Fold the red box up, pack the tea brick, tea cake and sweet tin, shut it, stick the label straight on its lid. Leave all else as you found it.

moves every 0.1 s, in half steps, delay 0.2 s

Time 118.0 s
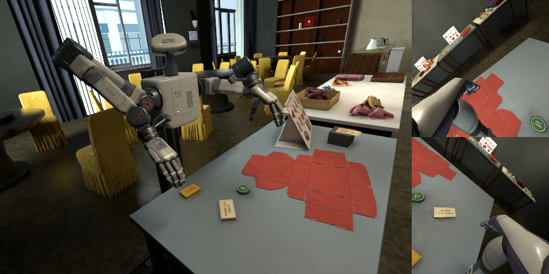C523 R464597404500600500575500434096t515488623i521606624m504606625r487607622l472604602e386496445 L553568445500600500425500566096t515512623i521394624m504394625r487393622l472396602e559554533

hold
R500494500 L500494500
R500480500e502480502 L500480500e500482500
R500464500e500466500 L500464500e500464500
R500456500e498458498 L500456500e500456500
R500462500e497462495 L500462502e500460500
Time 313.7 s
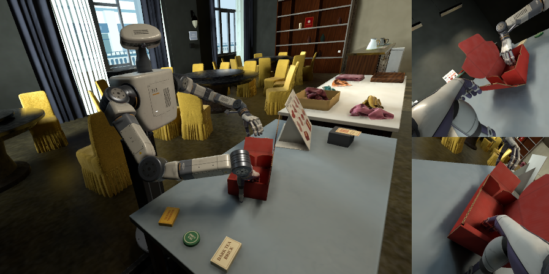C523 R532641431500600495541504591096t515488623i521606624m504606625r487607622l472603603e446599419 L559619529516589457471546584081t515503625i521409625m504404625r487403622l472409608e495577632

L492502411490536498500t501482500i500512500m500505500
L491496413492538499500t502469496i499518499m500508499r500502500
L492490421494534499500t502467494i499517498m500511499
L494486430496530501500t499511500i500491500m500501500
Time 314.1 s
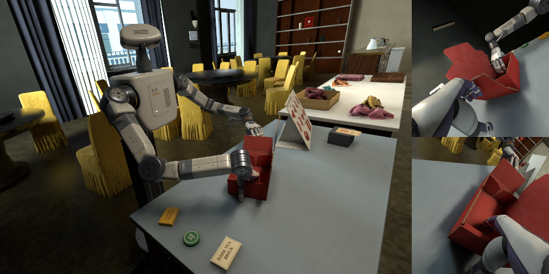C523 R532641431500600495541504591096t515488623i521606624m504606625r487607622l472603603e446599419 L557626511506585448491553584054t515486625i521421625m504413625r488414622l472413610e498595617

L495482438498528502500m500495501
L496482442500528500500
Rm500496503 L494488442500526500500m501496500
L494496442500524500500m500499500
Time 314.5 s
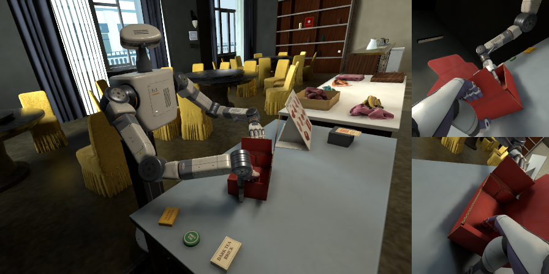C523 R532641431500600495541504591096t515488623i521606624m504606625r487607622l472603603e446599419 L554622497494583445511555583053t515486624i521419625m504417625r488415622l472413609e506600602

L490512443500516502500i500497500
L489526447504508501500i501495500m500501500e513506460
L488536453517504497500e517496471
L493540462528500493500i501496501e524486478
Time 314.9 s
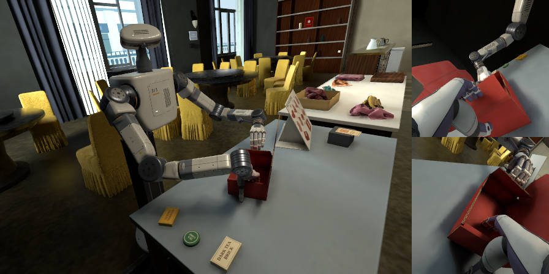C523 R532641431500600495541504591096t515488623i521606624m504606625r487607622l472603603e446599419 L552621486486583446523556580059t515491624i521418625m504415625r488415622l472413609e513601590

L497544473534498490500i500500501
L501546486532500492500i499502500
L503530492519500495500
L505514497509500497500
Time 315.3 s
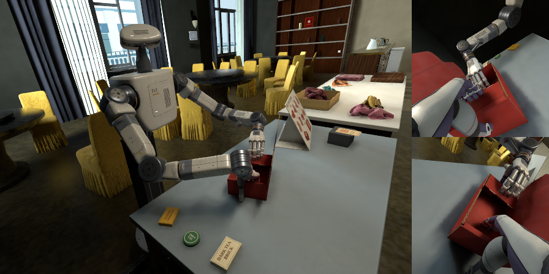C523 R532641431500600495541504591096t515488623i521606624m504607625r487607622l472603603e446599419 L550629480491593464526537589061t515491624i522414626m504415625r488415622l472413609e517599585

L504506499
hold
hold
hold
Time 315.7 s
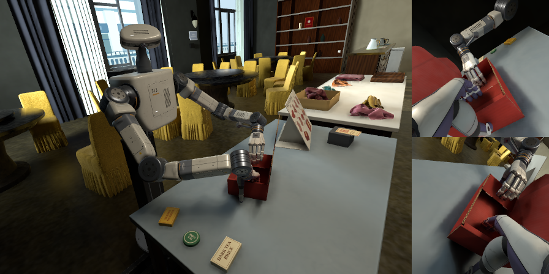C523 R532641431500600495541504591096t515488623i521606624m504607625r487607622l472603603e446599419 L550632480492595469527531591061t515491624i521415625m504415625r488415622l472413609e519598583

hold
Li501501500
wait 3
Lm500501500
hold
Li499501500
Lm499502500
hold
hold
